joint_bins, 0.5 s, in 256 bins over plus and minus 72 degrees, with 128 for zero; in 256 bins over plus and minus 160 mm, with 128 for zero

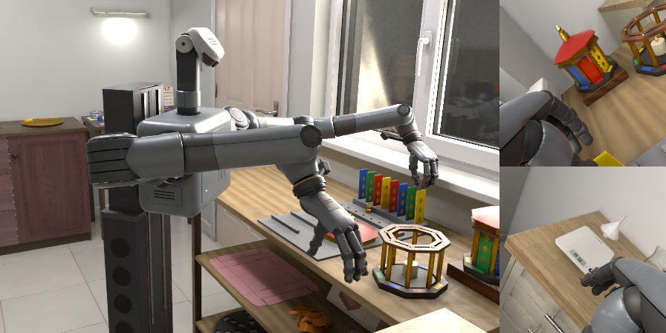R joints 46 102 -35 119 -107 77 -111, 500 -328 227, 0 0 -100, 85 -53 0, 96, tips 17 -13 122, 29 106 123, 6 107 125, -18 107 121. L joints 53 63 -24 54 98 -76 -52, 676 467 172, 7 -7 -99, -71 69 -10, 18, tips 17 -30 124, 25 -64 125, 6 -64 125, -13 -40 67. Torso joints 610. Base. Camera 601 -1248 665, -28 92 -27, 96 29 2

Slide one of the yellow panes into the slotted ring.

128 128 128 128 128 128 128 255 128 128 128 128 128 128 128 128 128 128 128 128 123 126 128 129 127 133 127 21 128 123 128 127 133 128 128 132 128 128 128 128 128 128 128 128
